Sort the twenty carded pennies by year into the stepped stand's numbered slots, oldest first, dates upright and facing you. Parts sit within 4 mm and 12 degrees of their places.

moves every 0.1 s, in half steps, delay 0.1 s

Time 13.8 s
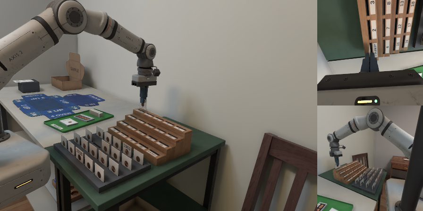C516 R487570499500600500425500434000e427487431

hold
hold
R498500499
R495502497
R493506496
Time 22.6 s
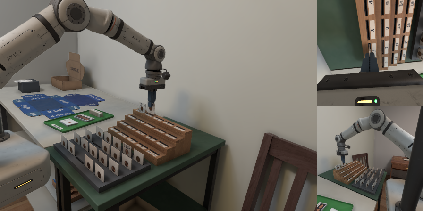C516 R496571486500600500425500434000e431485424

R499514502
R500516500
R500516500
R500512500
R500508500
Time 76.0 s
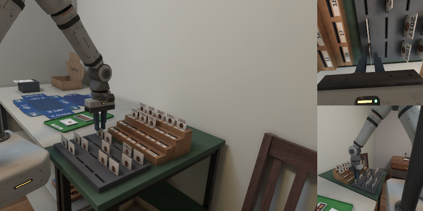C516 R446593461500600500428500431018e408463413

hold
R500502500500500500495
R500500500500500500496
hold
R500500500500500500497
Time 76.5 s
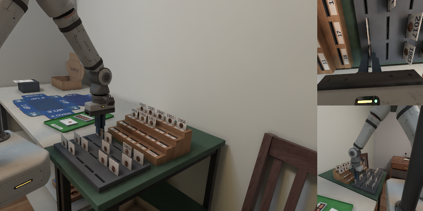C516 R446594461500600500428500431008e408464414

hold
R500500500500500500497
hold
hold
R500498500
R500490500
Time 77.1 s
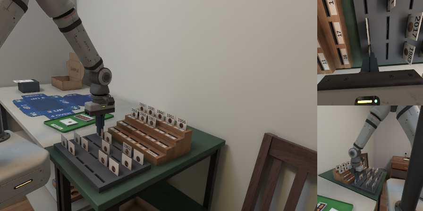C516 R446594461500600500428500431000e408464414

R502478500
R508454498500494500500
R518432498500480500500
R540418496500452500500
R565416496500426502500
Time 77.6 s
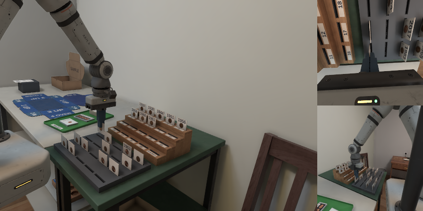C516 R448584461500600500435500424000e405459407

R587420495500406502500
R599428492500396500500
R605450490500390500500
R607472492498388500500
R608490494498388500500
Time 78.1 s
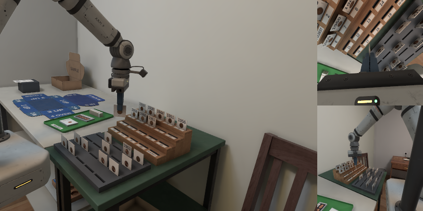C516 R471566459500600500515500401000e413461405

R605498492500390500500
R605500490500390500500
R603500493500390500500
R596500495500388500500
R581502494502388500500
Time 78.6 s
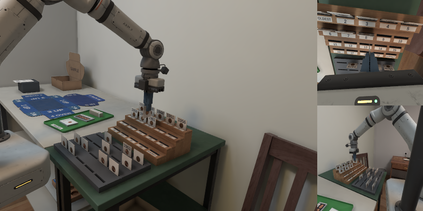C516 R498566457499600500590500456000e429472408

R554512495502390500500
R530524497500392500500
R510538500500396500500
R502544501500408500500
R500538500500436500500
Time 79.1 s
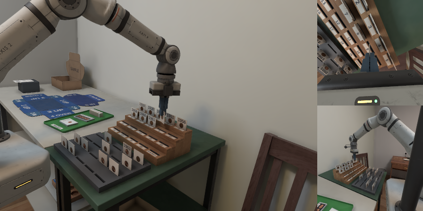C516 R508572456499600500588501547000e436478409

R498524500500464500500
hold
R500502498500496500500
R500498500
hold
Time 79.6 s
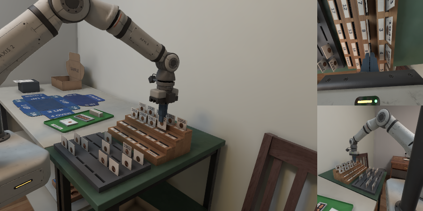C516 R508576456499600500575501566000e436479410

hold
hold
R502504500
R502510500
R502516500
R500518500
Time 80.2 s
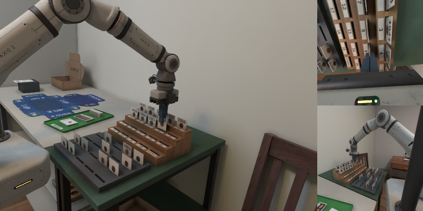C516 R509578456500600500575501566000e437480410

R500516500
R500514500
R500510500
R500506500
hold
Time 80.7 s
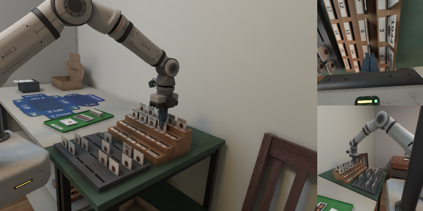C516 R509581456500600500575501566000e438481411

hold
R500502500500500500517
hold
hold
hold
R500498500
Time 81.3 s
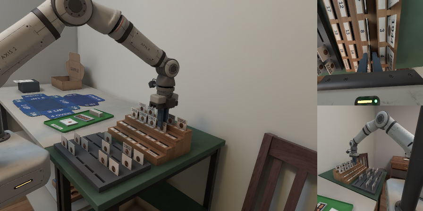C516 R509581456499600500575501566017e438481411

hold
R500494500
R500488500
R500478500
R498464499
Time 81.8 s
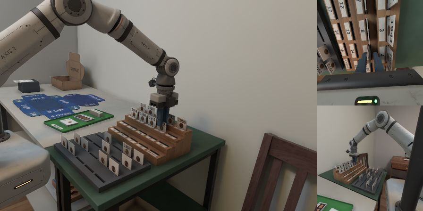C516 R509579456500600500575501566017e437480411

R489464490
R476476477
R454492458500498500500
R433500436
R417514422500496500500
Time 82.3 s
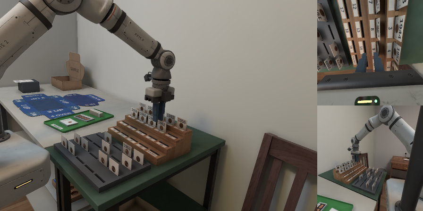C516 R500574448500600500574500567017e430471405

R411532417
R414548420500498500500
R422554429500498500500
R439548445
R463532468
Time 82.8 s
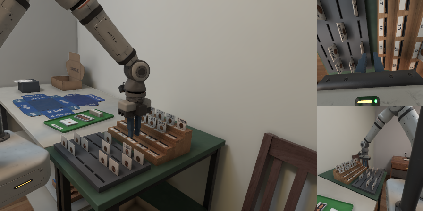C516 R480585429501600500573499568017e420462396

R484516485
hold
R500502498
hold
hold
R500508500500498500500
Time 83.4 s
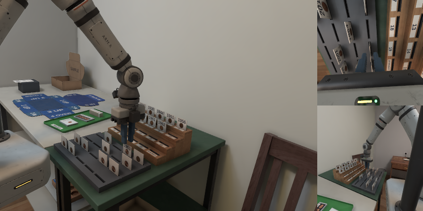C516 R478587427500600500573500569017e420462395

R500518500
R500528500
R500532500
R498526500
R500518500
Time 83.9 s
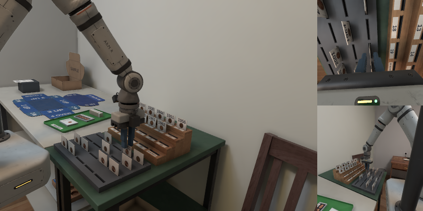C516 R478593427500600500572500569017e424464397

hold
R500502500
hold
R500498500500500500495
hold
R500500500
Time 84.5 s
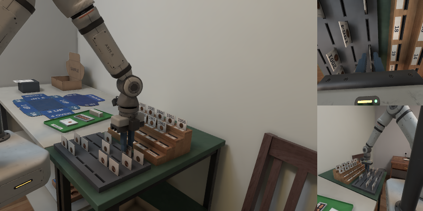C516 R478594427500600500572500569017e424465398

hold
R500500500500500500496
hold
R500498500500500500497
hold
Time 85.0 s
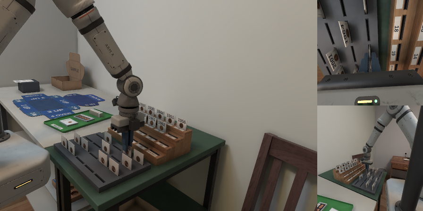C516 R478594427500600500572500569002e424465398

hold
hold
R500496500
R500488500
R502470501
R509446504
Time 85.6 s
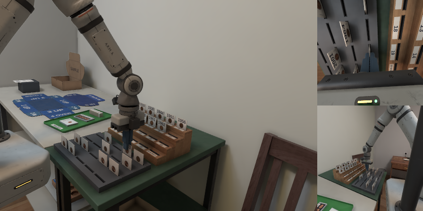C516 R478591428500600500572500569001e423463397

R528432512
R553428522
R578442532500502500500
R596464540500504500500
R603484542
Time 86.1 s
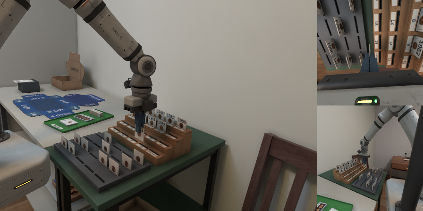C516 R493576434500600500573500568001e425465397

R606496544500502500500
R599500541500502500500
R588500538
R567500529500502500500
R541500517
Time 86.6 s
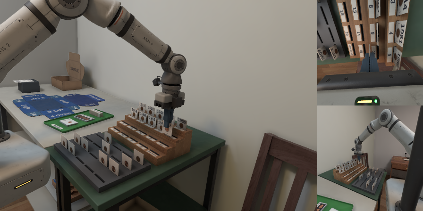C516 R516576443499600500574501567001e440480404

R520500507501502498500
hold
R500498500
hold
hold
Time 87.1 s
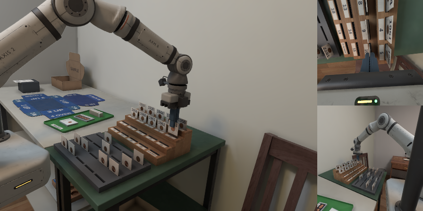C516 R519576444500600500575500566001e442481405

R502504500
R502508501
R502514500
R500516500
R500516500
R500514500
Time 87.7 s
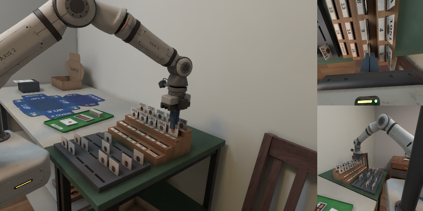C516 R519579444500600500575500566001e443482405

R500510500
R500506500
hold
hold
R500500500500500500517
hold
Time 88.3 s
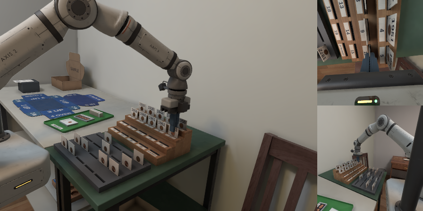C516 R519581444500600500575500566001e443483405

hold
hold
hold
hold
hold
